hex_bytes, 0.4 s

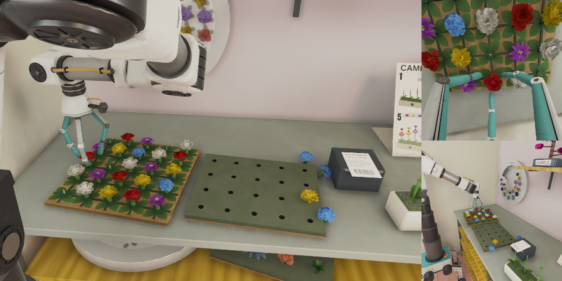R -359 554 822, 0 100 0, -74 0 -67, 56, tips 0 -35 200, 30 17 200, -29 17 199. Base. Camera 604, 0 52 86, 100 -1 0

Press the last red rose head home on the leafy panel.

8038057B3800800800AE0800800800800800800800800800800800800
